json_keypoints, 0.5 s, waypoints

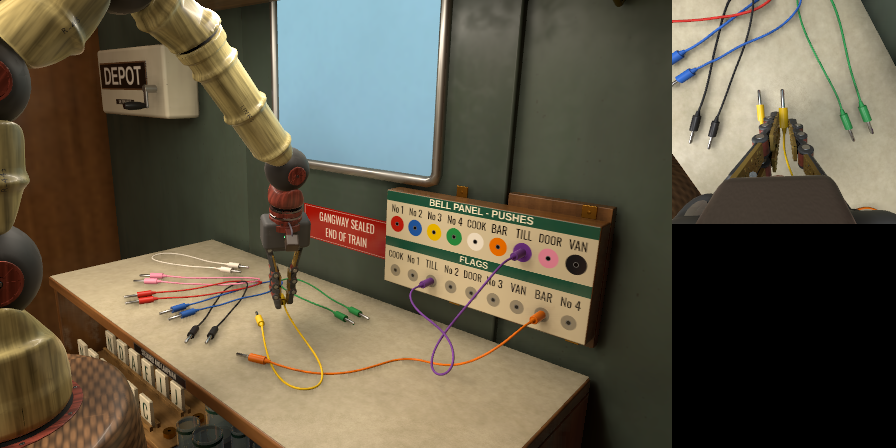R 504 244 70, 3 21 -98, 99 -17 0, 14. Base. Camera 156 -710 486, 43 87 -25, 90 -44 1
{"arm": {"points": [500.1, 219.0, 187.4, 487.3, 246.6, 70.1, 520.4, 241.0, 70.0]}, "base": [0.0, 0.0, 0.000]}

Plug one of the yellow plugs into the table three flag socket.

{"arm": {"points": [571.4, 108.8, 325.3, 576.0, 136.2, 208.2, 592.7, 125.1, 208.0]}, "base": [-0.1, 0.0, 0.001]}
